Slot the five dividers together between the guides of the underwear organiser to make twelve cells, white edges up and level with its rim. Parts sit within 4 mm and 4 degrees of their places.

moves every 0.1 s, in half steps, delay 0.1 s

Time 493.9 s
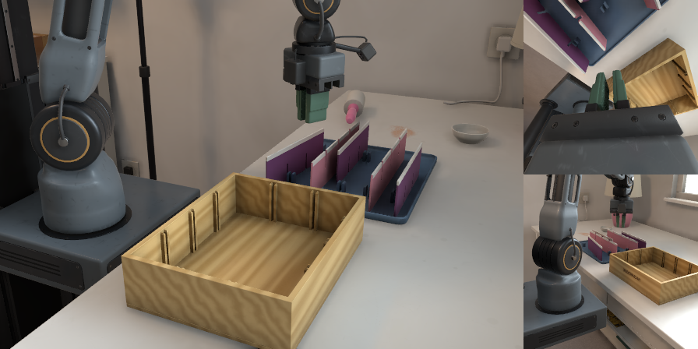C522 R525570482500600501561501421011e443495475

R543524590502464499500
R543524590502464499500
R543528587502464499500
R539530580502466499500
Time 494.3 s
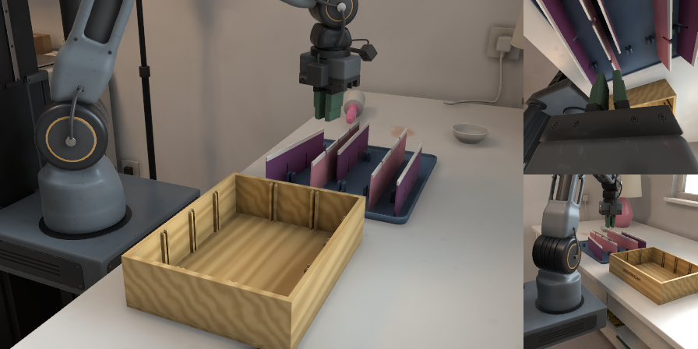C522 R533576502500600501580501441011e454500481

R532534562502470499500
R524536546499476498500
R512528524499488498500
R504518507502496499500
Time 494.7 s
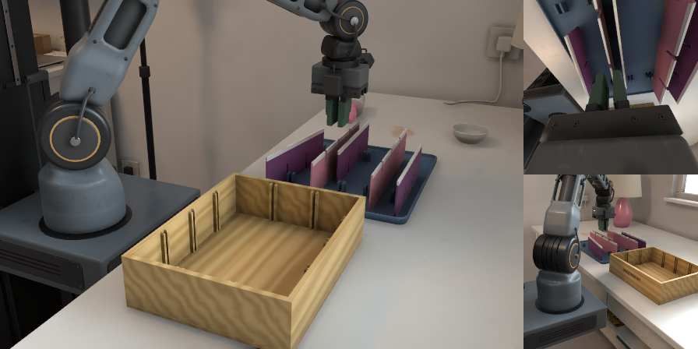C522 R538583512500600501589500455011e462504486

hold
R500502497
hold
hold
R501510502498500501500
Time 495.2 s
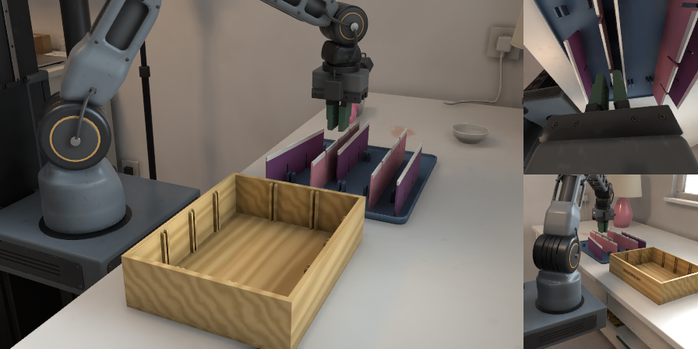C522 R538584512501600502589500455011e462504486

R501520502495500504500
R501526502
R500528500
R500528500501500502500
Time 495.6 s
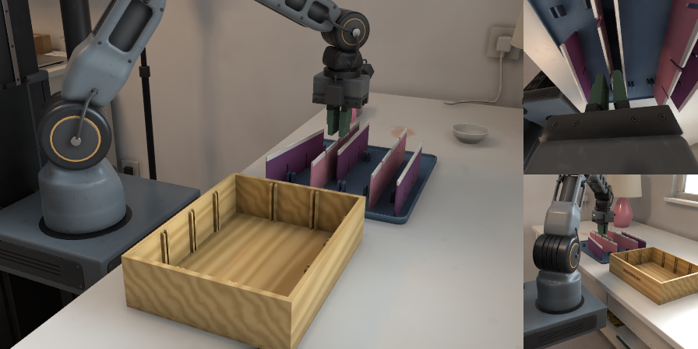C522 R539589512499600500589501455011e464506487

R500528500
R500524500
R500516500
R500508500
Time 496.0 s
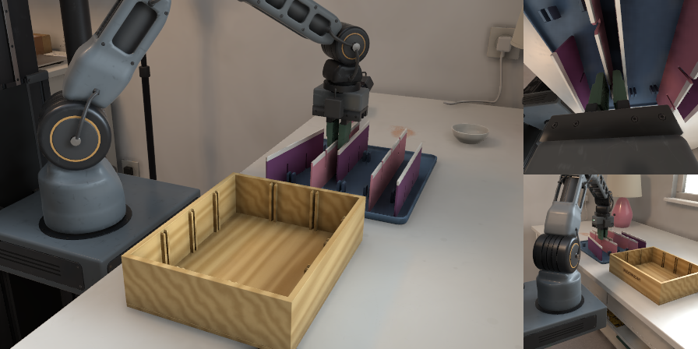C522 R539594512498600500589502455011e466507487

hold
hold
hold
R500500500500500500489
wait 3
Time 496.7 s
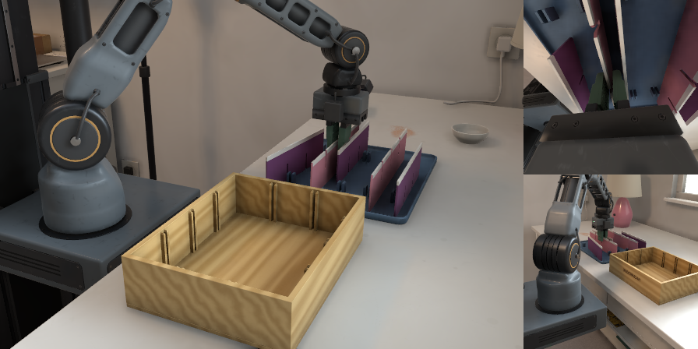C522 R539595512498600500589502455009e466507488

hold
hold
hold
hold
R500466500
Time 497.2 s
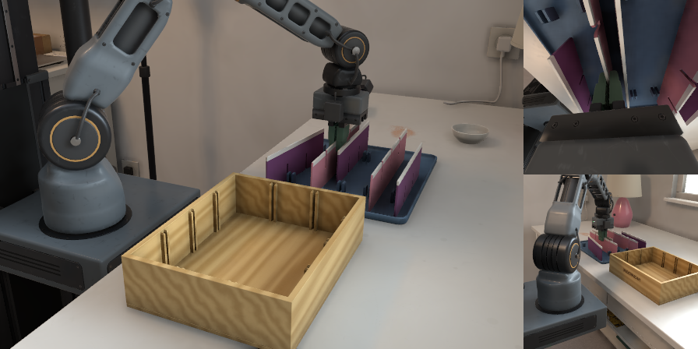C522 R539595512498600500589502455003e466507488

R500432500
R499410498
R498408494
R491414474
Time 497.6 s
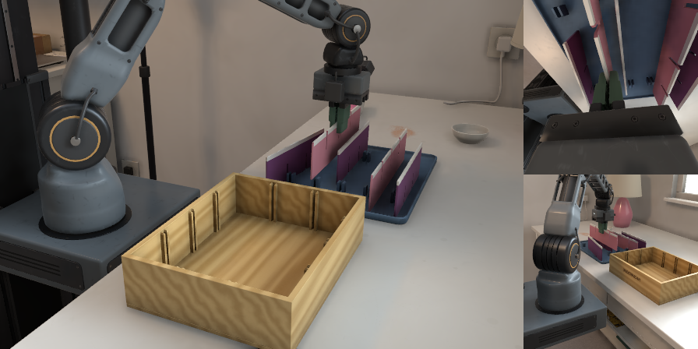C522 R538578512498600500590502455003e461504486

R481430448
R472462421
R466488402500500500500
R462500395
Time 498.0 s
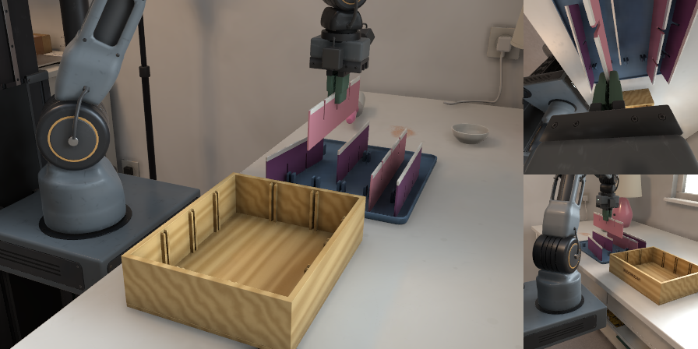C522 R534568499498600501590502456003e452498479

R462502395500498500500
R462502395
R464502394
R464502397500500500500
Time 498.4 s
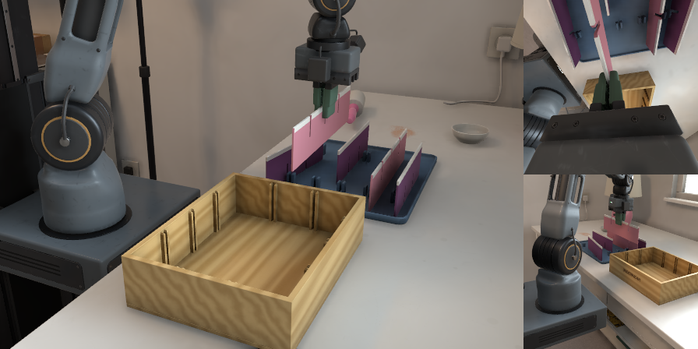C522 R525568473499600502590502456003e443495473

R462504395
R462502395
R465502395499498498500
R464502394
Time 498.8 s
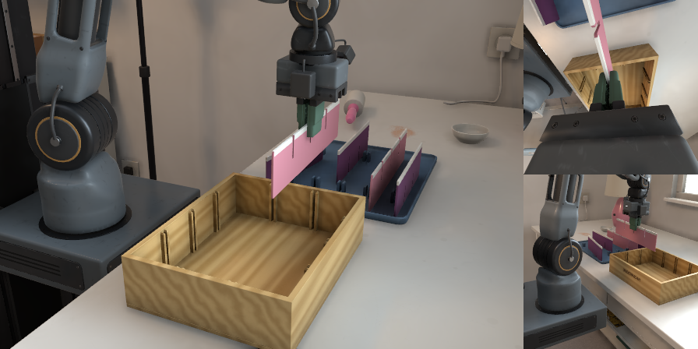C522 R517569450500600503590501457003e437494469

R464502397500500500500
R465502398
R468506401
R474512417
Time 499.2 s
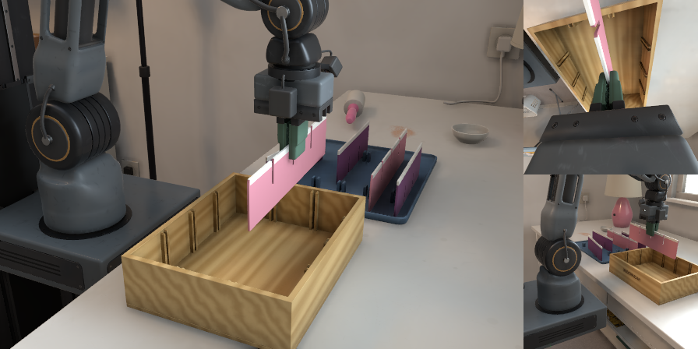C522 R509569428500600503590502457003e437494465

R481518438500498500500
R490518464
R498516489
hold
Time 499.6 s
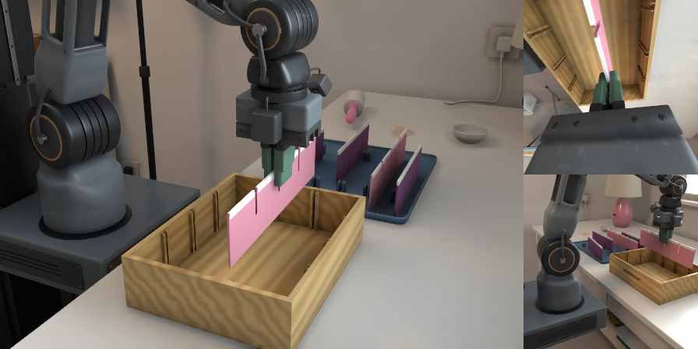C522 R506573419500600504591502458003e439495462

hold
R500500500
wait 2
R503502497
R505504496
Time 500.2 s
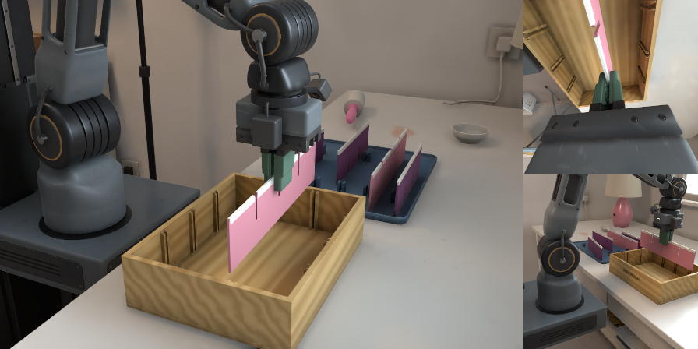C522 R507573419500600503591501457003e439495462

R505506496500500497500
R502506499
R499508498
R499510498
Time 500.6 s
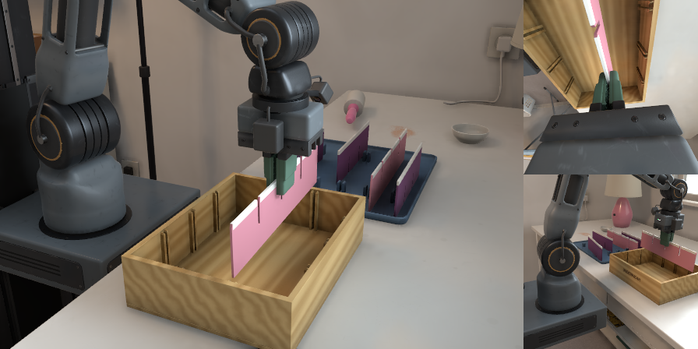C522 R507575418501600503591500457003e440495462

R500510497
R499510496
R499512498500500500500
R500512500498500501500
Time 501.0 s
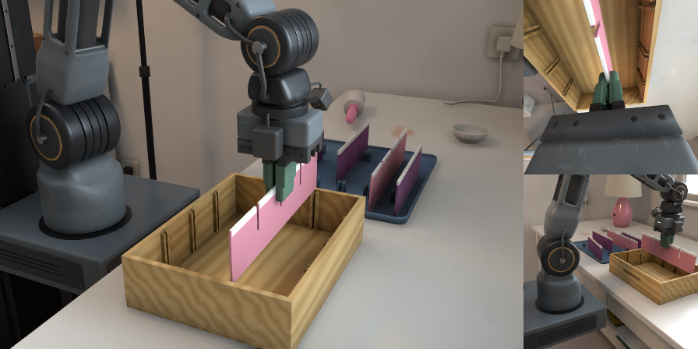C522 R507577418501600503590501457003e440496461

R501516502497500503500
R503524503496500501500
R500536503496500501500
R501544502
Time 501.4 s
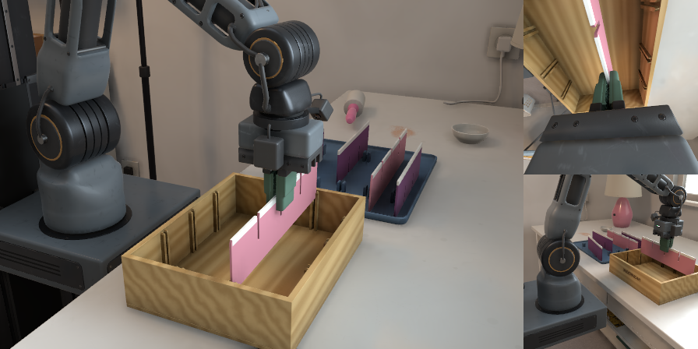C522 R507583418500600501590501457003e442496460

R501548502
R500546500
R500534500
R500522500
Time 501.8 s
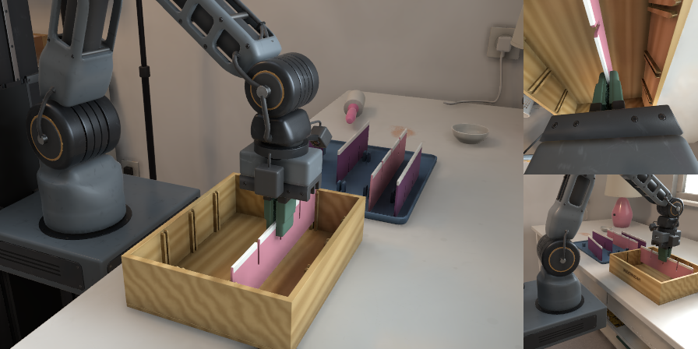C522 R507592419499600500590501457003e446498458

R500512500
hold
hold
R500500500500500500517
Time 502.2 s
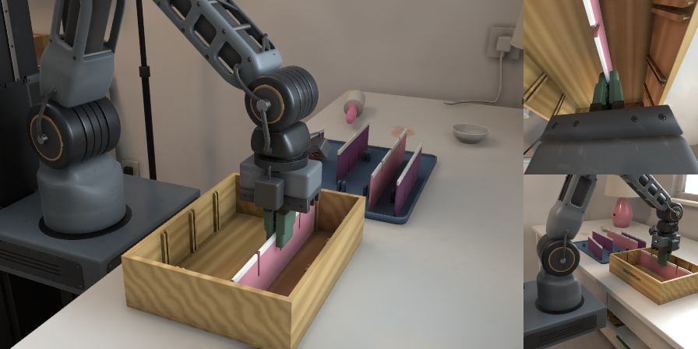C522 R507594419500600500590501457003e447498458

hold
hold
hold
hold
hold
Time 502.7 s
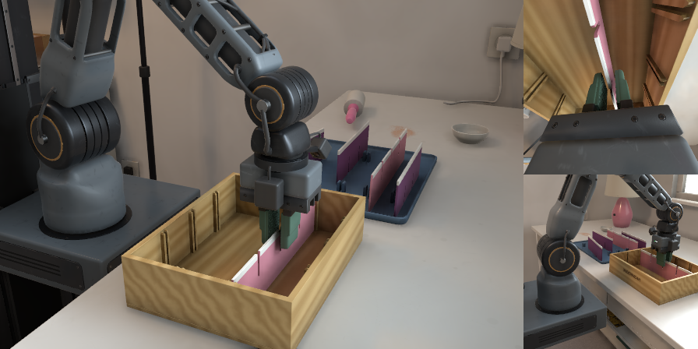C522 R507594419499600500590501457020e446498458

hold
hold
hold
R500470500
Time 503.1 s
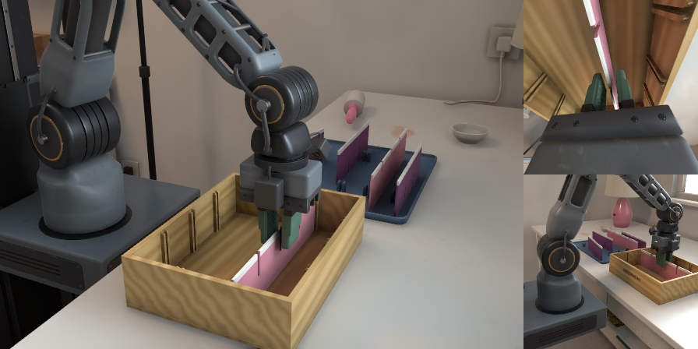C522 R507594419500600500590501457020e446498458

R504442505
R519438528
R539454554
R551474575
